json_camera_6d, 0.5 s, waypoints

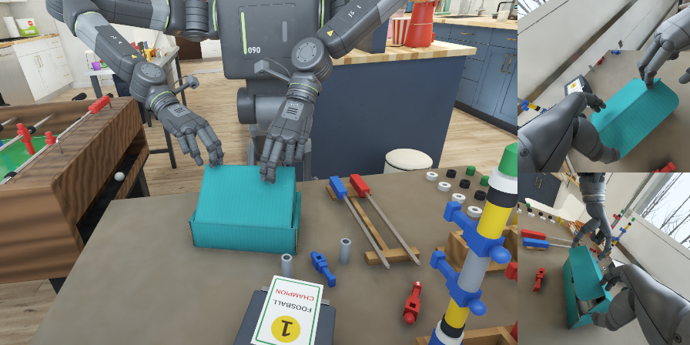R -116 -27 691, 29 90 31, 65 5 -76, 50, tips 14 15 124, 24 82 125, 6 78 125, -10 41 61, -22 40 55. L 37 -15 650, -8 84 54, 38 -47 79, 81, tips 15 1 124, 24 -94 126, 6 -95 125, -10 -40 66, -22 -39 60. Base. Camera 450, -5 -87 -48
{"right": {"position": [-0.116, -0.027, 0.691], "rotation": [0.701, -0.425, 0.573, 0.651, 0.053, -0.758], "gripper": 0.050, "thumb": [0.014, 0.015, 0.124], "index": [0.024, 0.082, 0.125], "middle": [0.006, 0.078, 0.125], "ring": [-0.010, 0.041, 0.061], "little": [-0.022, 0.040, 0.055]}, "left": {"position": [0.037, -0.015, 0.650], "rotation": [-0.920, -0.274, 0.281, 0.384, -0.475, 0.792], "gripper": 0.081, "thumb": [0.015, 0.001, 0.124], "index": [0.024, -0.094, 0.126], "middle": [0.006, -0.095, 0.125], "ring": [-0.010, -0.040, 0.066], "little": [-0.022, -0.039, 0.060]}, "base": [0.000, 0.000, 0.000]}

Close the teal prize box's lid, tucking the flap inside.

{"right": {"position": [-0.116, -0.027, 0.692], "rotation": [0.701, -0.424, 0.573, 0.652, 0.055, -0.756], "gripper": 0.049, "thumb": [0.014, 0.016, 0.124], "index": [0.024, 0.079, 0.125], "middle": [0.006, 0.078, 0.125], "ring": [-0.010, 0.041, 0.061], "little": [-0.021, 0.040, 0.055]}, "left": {"position": [0.022, -0.005, 0.658], "rotation": [-0.968, -0.247, 0.049, 0.170, -0.496, 0.851], "gripper": 0.081, "thumb": [0.015, 0.002, 0.124], "index": [0.024, -0.095, 0.126], "middle": [0.007, -0.095, 0.125], "ring": [-0.011, -0.040, 0.066], "little": [-0.021, -0.039, 0.060]}, "base": [0.000, 0.000, 0.000]}
